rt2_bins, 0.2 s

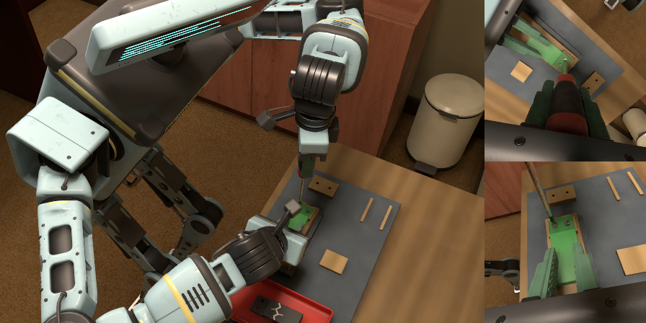R 465 -88 931, 2 79 -61, 100 -1 2, 20. L 457 -28 1059, 0 0 -100, -44 90 0, 29. Base. Camera 652 -632 1821, -31 56 -77, 88 48 0

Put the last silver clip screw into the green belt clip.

0 128 128 128 128 128 128 210 128 129 128 128 128 219 255 128 128 128
